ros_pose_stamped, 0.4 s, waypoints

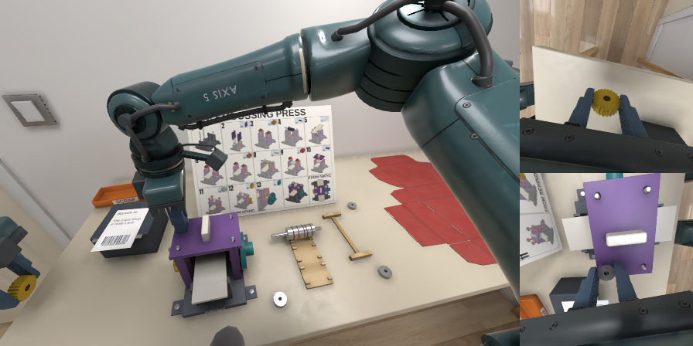R 384 103 1022, 0 1 -100, -99 -17 0, 24. L 333 384 951, 1 0 -100, 100 5 1, 37. Base. Head -8 35. Camera 117 -12 1305, 81 -11 -57, -14 -99 0
right_pose: {position: {x: 0.3837, y: 0.1030, z: 1.0225}, orientation: {x: -0.765, y: 0.644, z: 0.004, w: 0.006}}
right_gripper: {position: 0.0243}
left_pose: {position: {x: 0.3330, y: 0.3836, z: 0.9506}, orientation: {x: 0.688, y: 0.725, z: 0.002, w: 0.004}}
left_gripper: {position: 0.0372}
base: {forward: 0.0000, left: 0.0000, turn_left: 0.000}
head: {pan: -0.139, tilt: 0.609}

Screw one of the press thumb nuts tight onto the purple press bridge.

right_pose: {position: {x: 0.3836, y: 0.1023, z: 1.0229}, orientation: {x: -0.760, y: 0.650, z: 0.004, w: 0.006}}
right_gripper: {position: 0.0375}
left_pose: {position: {x: 0.3330, y: 0.3838, z: 0.9507}, orientation: {x: 0.688, y: 0.725, z: 0.002, w: 0.004}}
left_gripper: {position: 0.0003}
base: {forward: 0.0001, left: 0.0001, turn_left: 0.000}
